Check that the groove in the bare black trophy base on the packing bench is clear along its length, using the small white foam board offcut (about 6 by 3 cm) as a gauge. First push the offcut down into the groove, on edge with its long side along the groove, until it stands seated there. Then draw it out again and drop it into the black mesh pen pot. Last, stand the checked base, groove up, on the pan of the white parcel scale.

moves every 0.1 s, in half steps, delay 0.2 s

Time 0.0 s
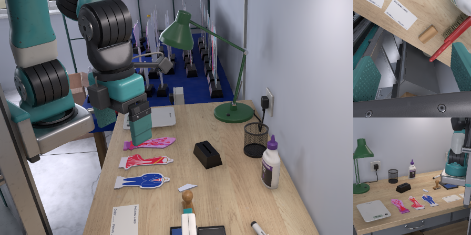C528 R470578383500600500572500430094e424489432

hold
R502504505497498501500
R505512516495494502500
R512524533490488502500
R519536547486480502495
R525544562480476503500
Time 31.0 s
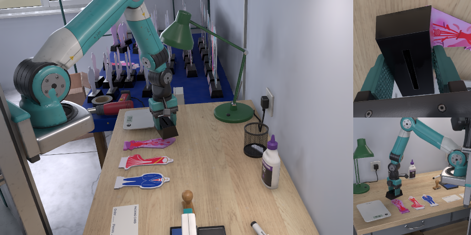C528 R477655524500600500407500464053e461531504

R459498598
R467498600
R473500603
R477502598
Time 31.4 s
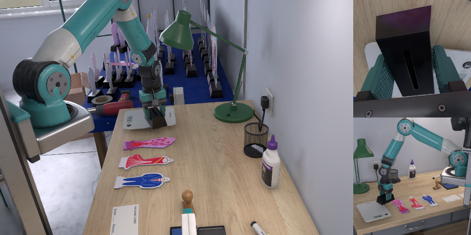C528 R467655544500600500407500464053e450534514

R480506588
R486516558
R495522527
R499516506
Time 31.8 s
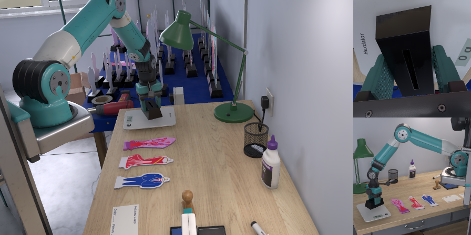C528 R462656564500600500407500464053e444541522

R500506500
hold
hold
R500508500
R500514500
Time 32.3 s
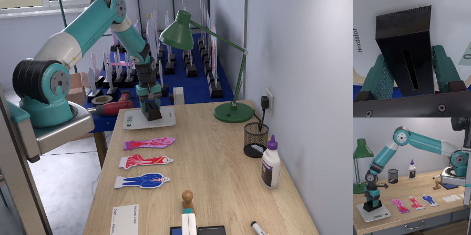C528 R462659566500600500407500464053e443545524

R500516500
R500512500500500500529
R500508500
hold
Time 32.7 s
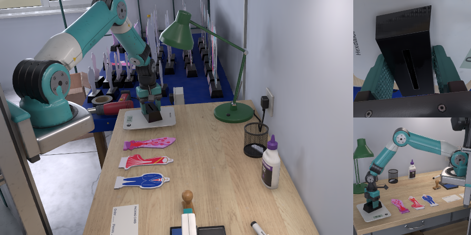C528 R462661566500600500407500464053e443547524

hold
hold
hold
R500482500500500500505
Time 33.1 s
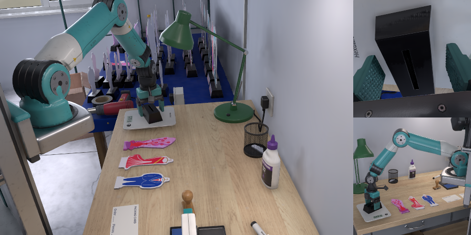C528 R462662566500600500407500464082e443548524

R498464499500500500512
R487438495
R472426493
R451424486
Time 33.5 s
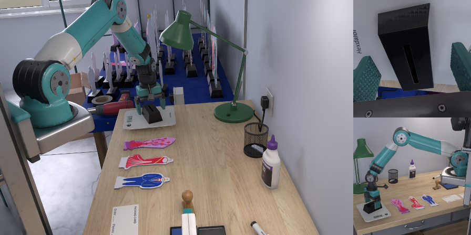C528 R462658566500600500407500464094e443545524

R437436482
R441450484
R462468490
R480486495
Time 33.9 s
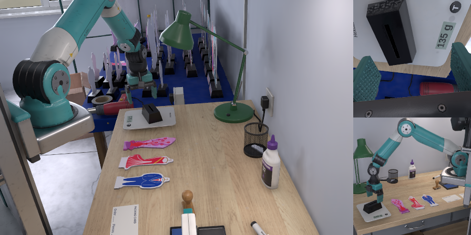C528 R452644563500600500407500464094e436531519

hold
hold
hold
hold
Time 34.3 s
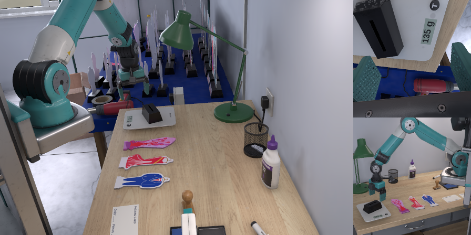C528 R447639561500600500407500464094e432526518

hold
hold
hold
hold
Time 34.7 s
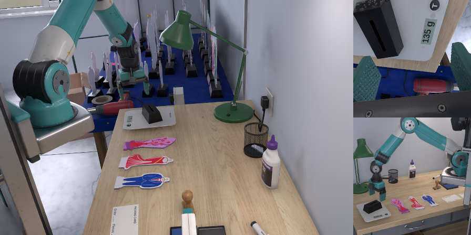C528 R447639561500600500407500464094e433526518

hold
hold
hold
hold
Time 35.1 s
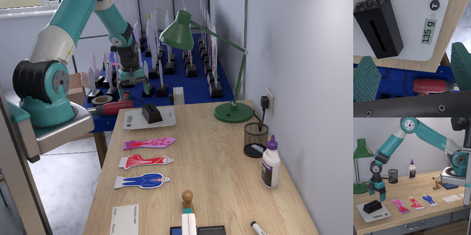C528 R447639561500600500407500464094e433526518

done
